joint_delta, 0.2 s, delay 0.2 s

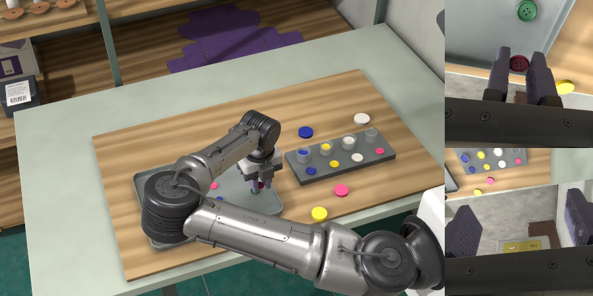R joints 128 7 -101 46 122 -111 41, 581 -75 1285, 0 0 -100, 0 -100 0, 94. L joints 109 59 -117 118 93 -76 60, 451 295 906, 0 0 -100, 6 -100 0, 22. Torso joints 241. Base. Camera -402 622 1949, 68 -19 -71, -32 -95 -5

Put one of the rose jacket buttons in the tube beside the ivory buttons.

R499504500508500504504500 L472357538464520514567478 T503
